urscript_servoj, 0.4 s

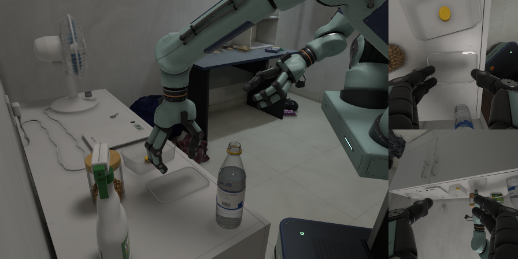R joints -94 46 -56 147 16 -36 -57, 477 60 202, 77 28 -57, -34 94 0, 92, tips 0 -58 176, 15 56 178, -15 56 178. L joints 5 45 -2 81 -41 64 37, 677 309 84, 0 0 -100, -70 -72 0, 79, tips 0 52 176, 15 -50 178, -15 -50 178. Torso joints 518. Camera 511 961 510, 16 -88 -45, -98 -18 1
servoj([-1.6470, 0.7944, -0.9693, 2.5597, 0.2719, -0.6222, -0.9924]) # right
rq_move(102) # right
set_thumb([0.000, -0.058, 0.176]) # right
set_index([0.015, 0.056, 0.178]) # right
set_middle([-0.015, 0.056, 0.178]) # right
servoj([0.0803, 0.7827, -0.0265, 1.4125, -0.7099, 1.1135, 0.6387]) # left
rq_move(123) # left
set_thumb([0.000, 0.052, 0.176]) # left
set_index([0.015, -0.050, 0.178]) # left
set_middle([-0.015, -0.050, 0.178]) # left
set_torso([0.518])

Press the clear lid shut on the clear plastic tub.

rq_move(101) # right
servoj([0.1272, 0.8166, -0.0040, 1.4568, -0.7280, 1.0211, 0.6736]) # left
rq_move(121) # left
